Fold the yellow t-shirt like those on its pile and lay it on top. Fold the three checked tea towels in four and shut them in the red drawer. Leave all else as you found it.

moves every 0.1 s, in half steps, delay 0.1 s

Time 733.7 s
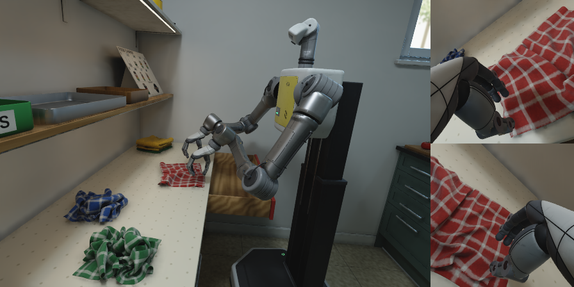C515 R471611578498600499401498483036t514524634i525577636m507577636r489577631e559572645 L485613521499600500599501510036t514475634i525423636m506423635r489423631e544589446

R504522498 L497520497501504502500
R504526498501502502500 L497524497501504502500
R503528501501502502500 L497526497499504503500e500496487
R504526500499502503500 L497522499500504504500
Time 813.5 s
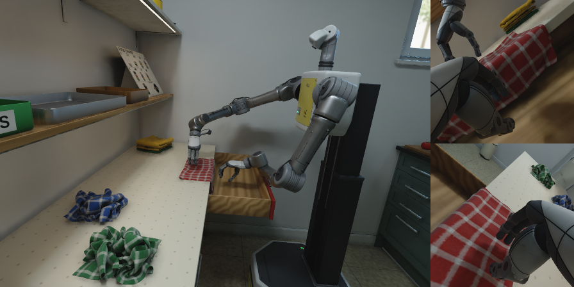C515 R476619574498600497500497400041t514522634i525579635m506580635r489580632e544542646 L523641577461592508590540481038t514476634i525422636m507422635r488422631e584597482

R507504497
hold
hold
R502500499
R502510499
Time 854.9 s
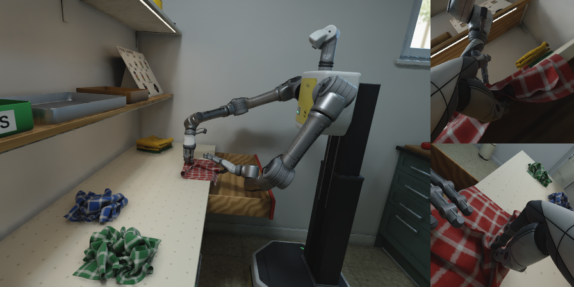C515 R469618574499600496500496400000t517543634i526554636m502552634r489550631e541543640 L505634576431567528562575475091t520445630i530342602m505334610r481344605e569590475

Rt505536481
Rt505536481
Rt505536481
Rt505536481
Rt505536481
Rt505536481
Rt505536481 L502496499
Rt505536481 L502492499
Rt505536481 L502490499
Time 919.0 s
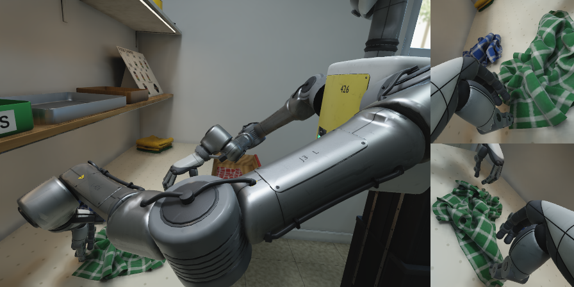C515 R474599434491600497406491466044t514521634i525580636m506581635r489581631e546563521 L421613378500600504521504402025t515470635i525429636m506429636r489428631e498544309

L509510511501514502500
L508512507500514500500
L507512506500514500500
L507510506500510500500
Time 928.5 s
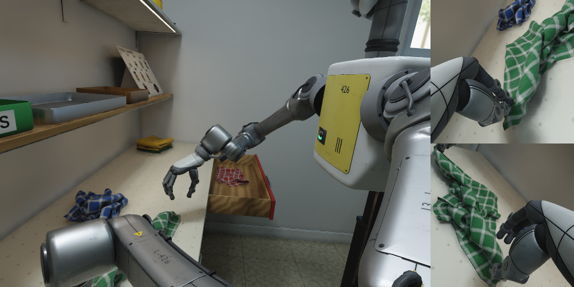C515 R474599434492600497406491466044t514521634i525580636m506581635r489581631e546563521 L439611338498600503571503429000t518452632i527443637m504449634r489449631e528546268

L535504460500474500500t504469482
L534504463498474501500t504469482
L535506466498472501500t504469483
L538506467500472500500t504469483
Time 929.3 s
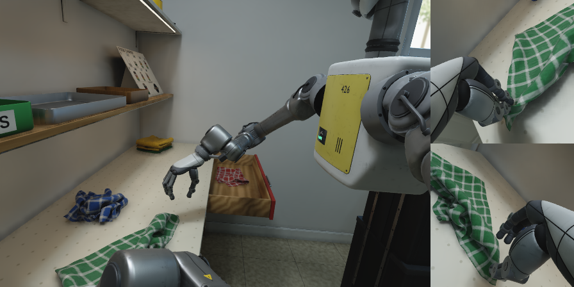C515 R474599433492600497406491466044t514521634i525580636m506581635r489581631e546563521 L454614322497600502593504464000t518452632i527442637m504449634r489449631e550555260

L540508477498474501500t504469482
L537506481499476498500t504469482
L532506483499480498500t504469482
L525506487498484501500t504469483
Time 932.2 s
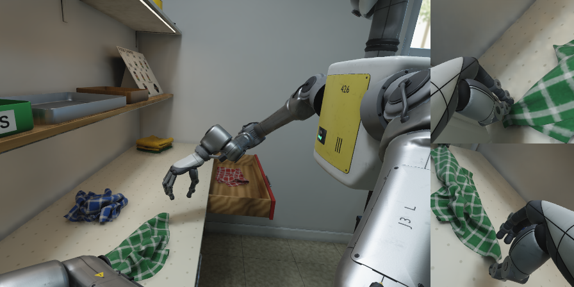C515 R474599434492600497406491466044t514521634i525580636m506581635r489581631e546562521 L416619318494600502594506468000t518452632i527443637m504449634r489449631e524555278

L485502507501502502500t504469482
L495500504t504469482
Lt504469482
L502498499t504469482
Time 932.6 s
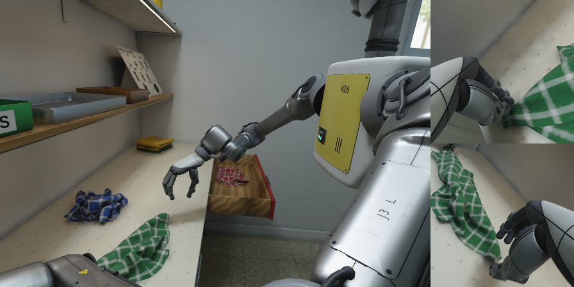C515 R474599434492600497406491466044t514521634i525580636m506581635r489581631e546562521 L412621319493600503594507466000t518452632i527443637m504449634r489449631e521555281

Lt504469482
Lt503474486i492523490m502507496r500498500
Lt500491495i496508496m502497499r500491501
Lt498510501i498494499m502486501r500490500
Lt497516502i498490499m500486501r500486501
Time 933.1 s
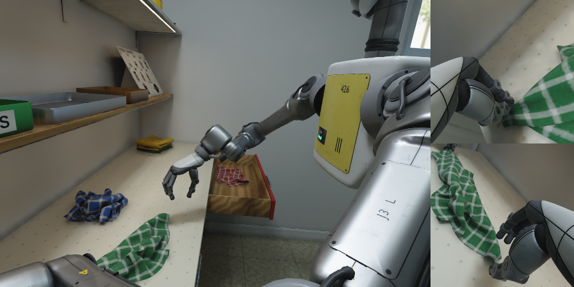C515 R474599434492600497406491466044t514521634i525580636m506581635r489581631e546562521 L411621319493600502594507466000t518452632i527443637m506447634r489446631e521555281

Lt497517503i499488499m500485502r500491500
Lt498510502i499491499m500493501r500493500
Lt500502500i499497499m500498500
hold
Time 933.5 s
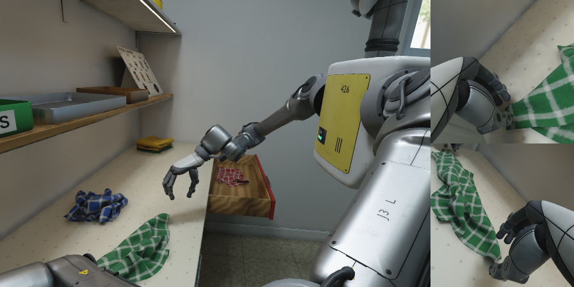C515 R474599434492600497406491466044t514521634i525580636m506581635r489581631e546562521 L411621319493600502594507466022t515469635i525431636m506430636r489432632e521555281

hold
Li500500501
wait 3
L507480501
L512460503500498500500
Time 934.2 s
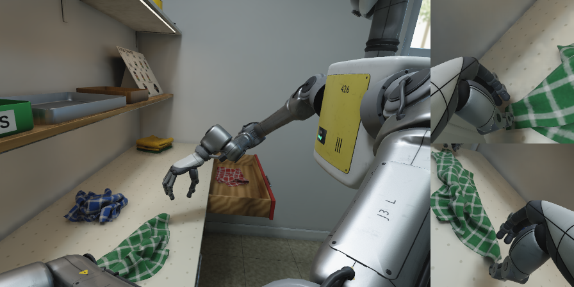C515 R474599434492600497406491466044t514521634i525580636m506581635r489581631e546562521 L412621319493600502594507466020t516467634i524431636m506431635r489431631e521555281

L519444507500496500500
L524438509500496500500
L534448517499496498500
L544462524499496498500e517492479
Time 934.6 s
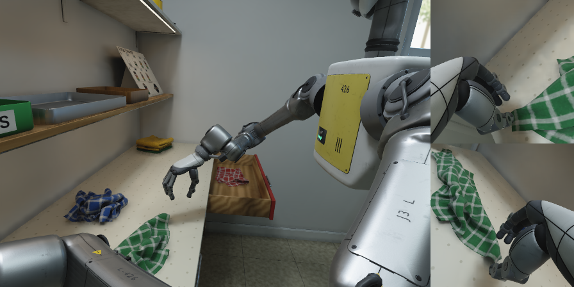C515 R475599434492600497406491466044t514521634i525580636m506581635r489581631e546562521 L416609320493600502595507468020t516467634i524431636m506431635r489431631e523552277

L553470535
L562472544501498497500
L570476556501498497500
L574480561499498498500
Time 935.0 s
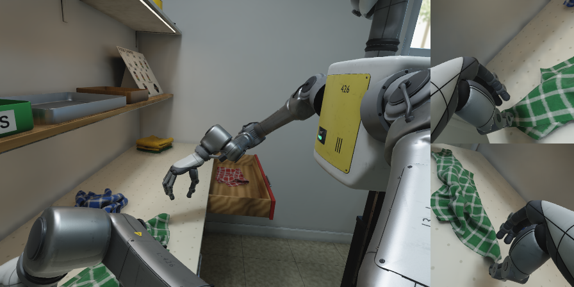C515 R474599434492600497406491466044t514521634i525580636m506581635r489581631e546562521 L427602329493600502595507471020t516467634i524431636m506431635r489431631e529552272

L575484567499498498500
L576488571501498497500
L574490570501498497500
L571494569499498498500
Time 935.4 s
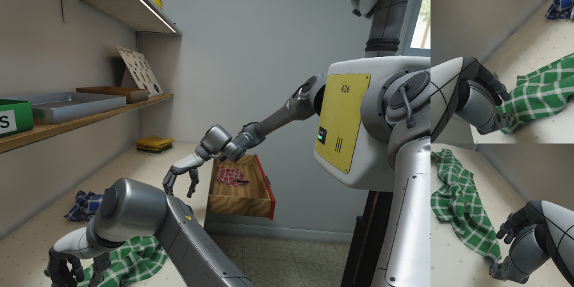C515 R474599434492600497406491466044t514521634i525580636m506581635r489581631e546562521 L443599343494600502596506473020t516467634i524431636m506431635r489431631e533557272

L566500567499496498500
L560506565498496496500e494530531
L557514567500496496500e494532536
L554520566
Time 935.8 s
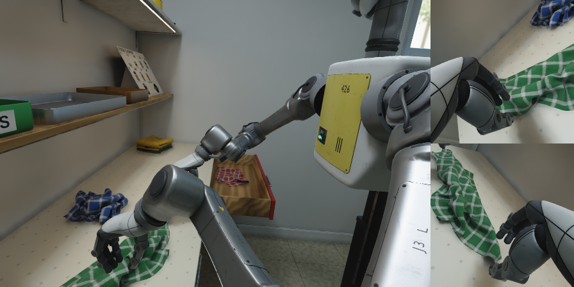C515 R475599434492600497406491466044t514521634i525580636m506581635r489581631e546562521 L457600357495600501597505475020t516467634i524431636m506431635r489431631e534564277

L549524559499496498500
L543522551
L533520538499498498500
L522514525
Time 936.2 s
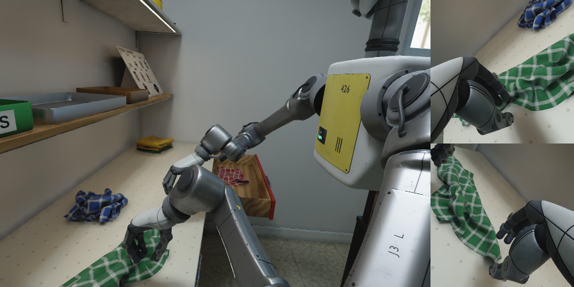C515 R474599434492600497406491466044t514521634i525580636m506581635r489581631e546562521 L466605369496600501597504478020t516467634i524431636m506431635r489431631e535572286

L511508515
hold
L502498499
hold
R503498501 L503498501500498500500t500499500i500503500m500501500r500502500
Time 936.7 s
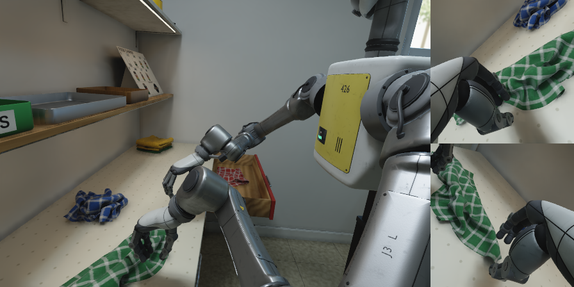C515 R474599434492600497406491466044t514521634i525580636m506581635r489581631e546562521 L468606371496600500598504478020t516467634i524431636m506431635r489431631e536575289

R501500508500502500500 L501502508500494500500t501496500i500505499m500505500r500505500
R501500517500506500500 L499506516500488500500
R502500528500508500500 L496510524500482500500t501496500i500503500
R502502534500510500500 L495514528500478500500t500495498i500504499m500501499
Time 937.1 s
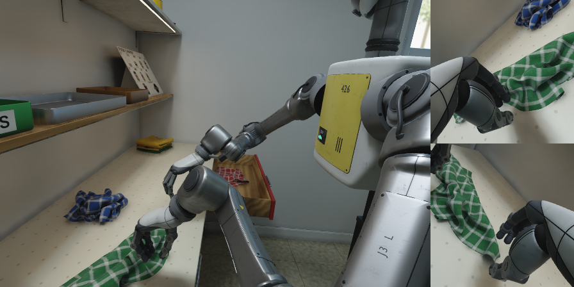C515 R474599436492600497406491468044t514521634i525580636m506581635r489581631e547562522 L468607373497600500598503483013t516464634i524435635m506435635r489435632e535577292

R503504540501512497500 L495518533500474500500t500501500i501500500m500501500
R504506542501512497500 L497522532500472500500t499500500i500501500e492524559
R503506545500512500500 L497526528500472500500t500494498i499503499m500502499e495522557
R504506547502514499500 L498528525498472501500t501485495i499508497m500504498e500522557
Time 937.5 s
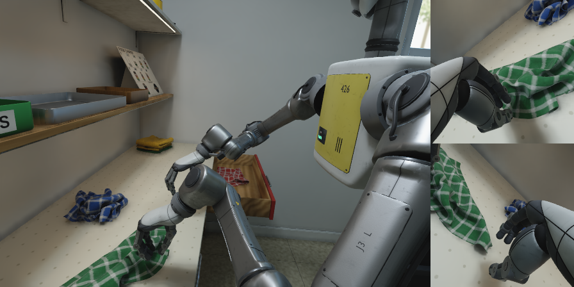C515 R475600444493600498403493476044t514521634i525580636m506581635r489581631e551561525 L467611380497600500600503502010t516463634i525437635m506436635r489436631e534582304

R501506546502514499500 L499530522499472503500t500502501i500498500m500499500e503520556
R501508546501512497500 L500532520501474502500t499503502i500498501m500499501e504518548
R501508541501512497500 L500532515500478500500t499499500i500501500m500501500
R501508537502510499500 L501528511500480500500t499504501i501498501m500499501
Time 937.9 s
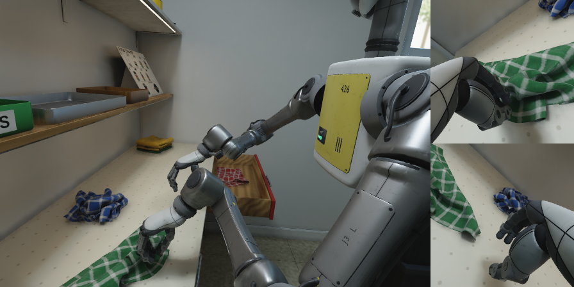C515 R475602455494600499401494485044t514521634i525580636m506581635r489581631e557559529 L466618385497600499597503522005t517459633i524438634m506437634r489436631e535587315

R503508527500508500500 L501522506500486500500
R503504516 L502514504500490500500
R501500508502502499500 L503506501
hold
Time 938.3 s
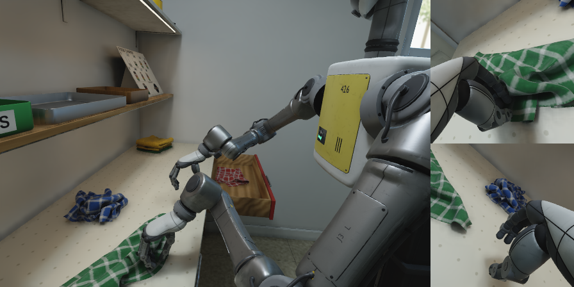C515 R475604461494600499401494491044t514521634i525580636m506581635r489581631e561558532 L466623387497600499594503534009t516462634i525437635m506437635r489436631e536589321

hold
hold
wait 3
R503498497
hold
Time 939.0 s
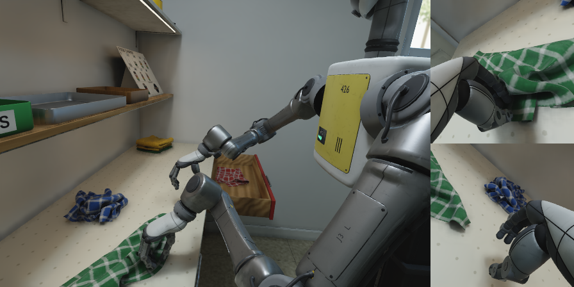C515 R475604462495600500400495492044t514521634i525580636m506581635r489581631e560558532 L466624387497600499594503534010t516463634i525437635m506436635r489436631e536589321

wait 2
L502500499
L502502499
L501502497
L501502497
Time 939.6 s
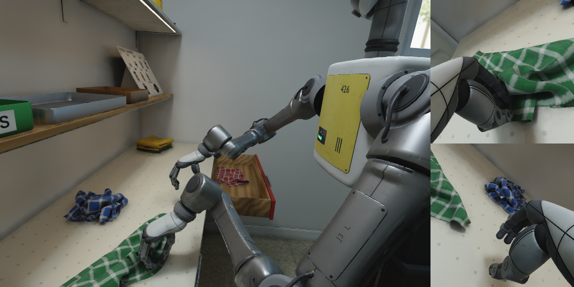C515 R475604461495600500400495492044t514521634i525580636m506581635r489581631e560558532 L466624387497600499594503534010t516463634i525437635m506436635r489436631e536589321

L502502499
L502502499
L502502499
L501502497
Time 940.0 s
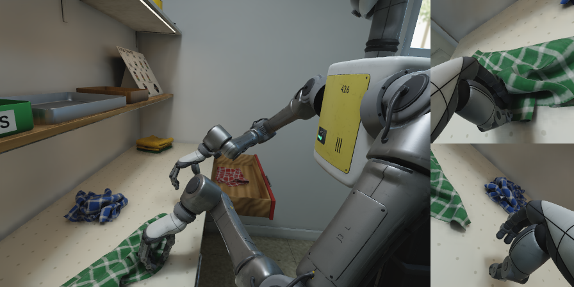C515 R475604461495600500400495492044t514521634i525580636m506581635r489581631e560558532 L466625387497600499594503534010t516463634i525437635m506436635r489436631e536589321

L501502497
hold
hold
L502500495
L504500489501502502500
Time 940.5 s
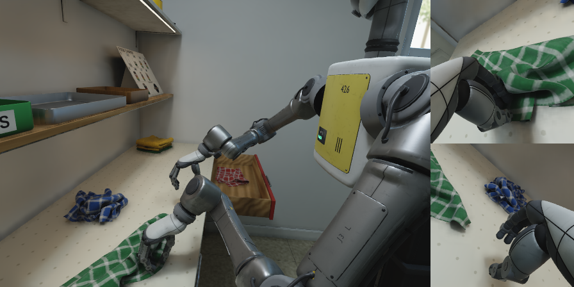C515 R475604461495600500400495492044t514521634i525580636m506581635r489581631e560558532 L465625387497600499594503534010t516463634i525437635m506436635r489436631e537590321

L502502481501504502500
L502502475500504500500t500500501
L502502471500506500500
L501504469500508500500
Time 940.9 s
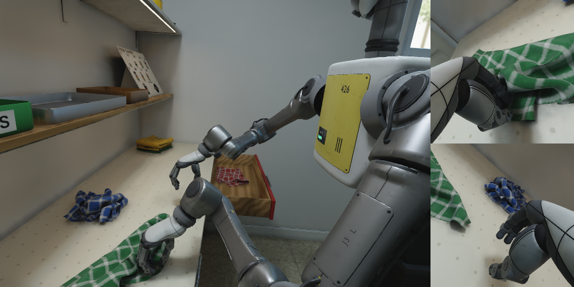C515 R475604461495600500400495492044t514521634i525580636m506581635r489581631e560558532 L466625384497600499595503531009t516462634i525437635m506436635r489436631e538589318

L501504469498508501500
L503504472498508501500
L502504475500512500500t500501500
L501504478500518500500
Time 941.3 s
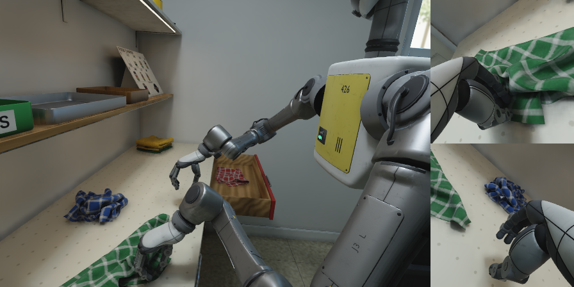C515 R475604461495600500400495492044t514521634i525580636m506581635r489581631e560558532 L466625378496600499597504525009t517461635i525437635m506436635r489436631e539589312

L502504479500522500500t500502500
L502504479500522500500
L501504482500522500500
L499504483500524500500
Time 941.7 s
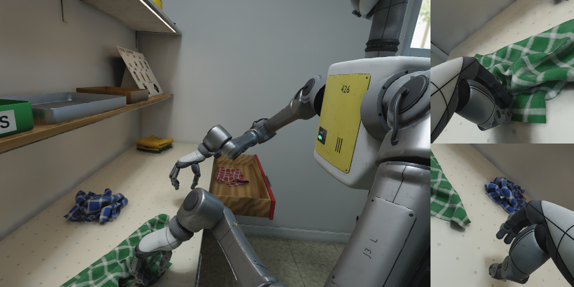C515 R475604461495600500400495492044t514521634i525580636m506581635r489581631e560558532 L465625375496600500599504510009t517462634i525437635m506436635r489436631e540586303

L497504484500524500500
L497504484500524500500t500503501
L497504484500524500500
L497504484500522500500
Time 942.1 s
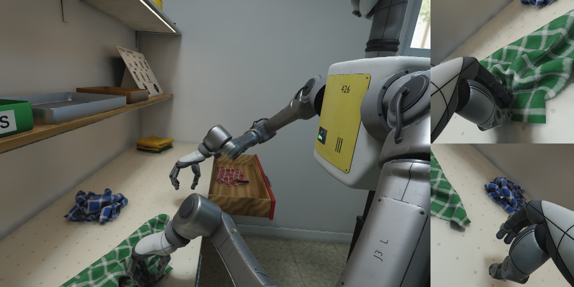C515 R475604461495600500400495492044t514521634i525580636m506581635r489581631e560558532 L465625372496600500600504492009t516462634i525437635m506436635r489436631e539582296

L498504486500522500500
L498504486501524502500
L498504486501524502500
L496502486500524500500
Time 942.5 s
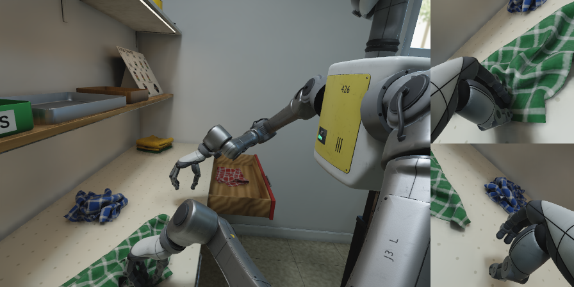C515 R475604461495600500400495492044t514521634i525580636m506581635r489581631e560558532 L464625370496600501597504476009t516462634i525437635m506436635r489436631e539578290

L496504486500524500500t499503500
L499504487500522500500
L499504487500522500500
L497502488500524500500t499504501
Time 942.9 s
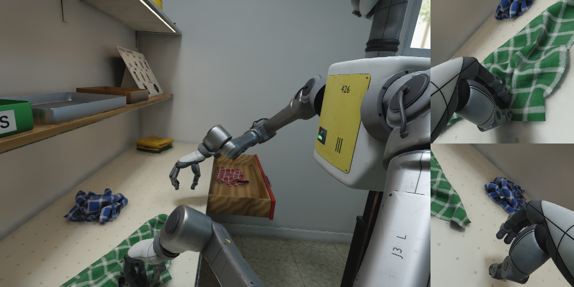C515 R475604461495600500400495492044t514521634i525580636m506581635r489581631e560558532 L463625368496600501591504460009t517462634i525437635m506436635r489436631e537573284

L497502488500524500500
L498504490502524499500
L497504488500524500500
L497504488500522500500
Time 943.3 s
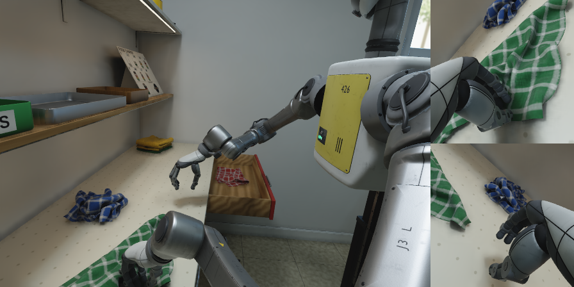C515 R475604461495600500400495492044t514521634i525580636m506581635r489581631e560558532 L462625367497600502583504444010t516463634i525437635m506436635r489436631e534567279

L497504488500522500500
L497504488500524500500
L498504490500524500500t499503502
L498504490502522499500
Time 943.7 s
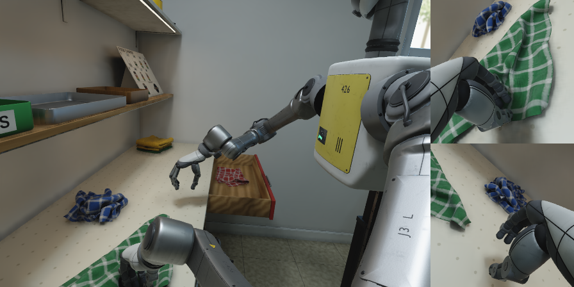C515 R475604461495600500400495492044t514521634i525580636m506581635r489581631e560558532 L462625366497600502572504431010t516462634i525437635m506436635r489436631e531560276

L498504490502522499500
L498504490500520500500t499505501
L496504491500516500500
L497504493500512500500t499506501
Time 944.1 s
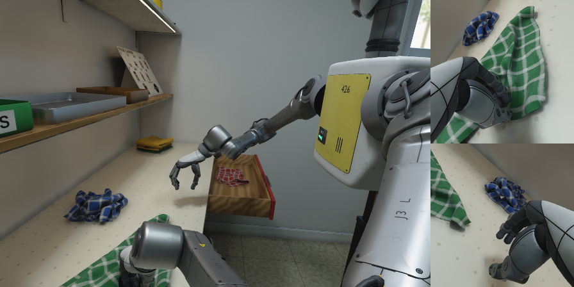C515 R475604461495600500400495492044t514521634i525580636m506581635r489581631e560558532 L461625364497600503561504421008t517461635i525436635m506436635r489436631e527553274

L499504494500508500500
Lt499506501
hold
hold
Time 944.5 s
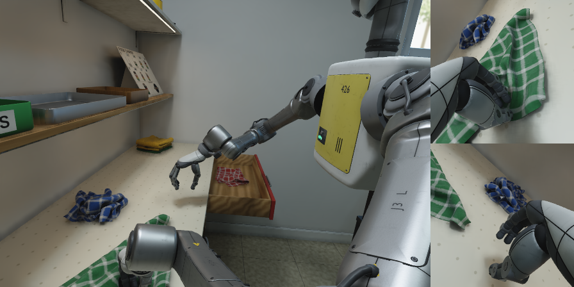C515 R475604461495600500400495492044t514521634i525580636m506581635r489581631e560558532 L461625364498600503557504418009t516462635i525436635m506436635r489436631e525550273

R496500491500498500500 L503498497t499509500i500497500m500497500r500497500
R490502483500496500500 L503490497t498513500i500494500m500494500r500494500
R485504476500494500500 L502482499t498515499i500491500m500491500r500491500
R483506473498492501500 L503476501t499508499i500489500m500489500r500489500
R483508473498490501500 L503474501500498500500t499505499i500489500m500489500r500489500
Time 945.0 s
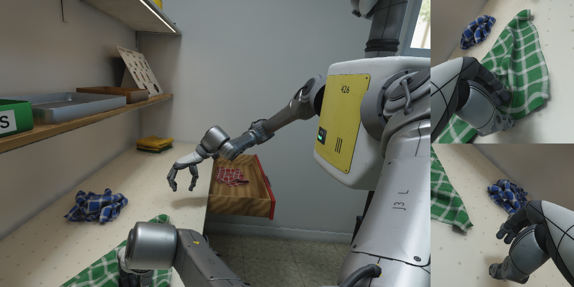C515 R472604458495600500401495489044t514521634i525580636m506581635r489581631e558559530 L461623364498600503557504418027t514474635i525431635m506431635r489430631e525548273

R486508474500490500500e475500487 L503476501500492500500t500501500
R486506480500492500500 L503480501500484500500
R490506483500494500500 L504484500500476500500
R491504484500494500500 L506484499500472500500
